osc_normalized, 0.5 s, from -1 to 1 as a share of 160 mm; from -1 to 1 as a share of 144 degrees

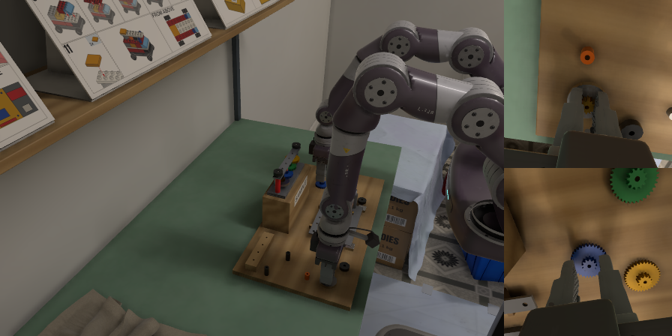R 496 -158 54, 0 0 -100, 1 -100 0, 24. L 371 234 36, 0 0 -100, 1 -100 0, 13. Base. Camera 253 937 789, 34 -77 -54, -91 -40 -1

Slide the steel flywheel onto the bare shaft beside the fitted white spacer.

[0.000, 0.000, 0.000, 0.000, 0.000, 0.000, 0.49, 0.020, -0.184, 0.205, 0.000, 0.000, 0.000, 0.99, 0.000, 0.000, 0.000]
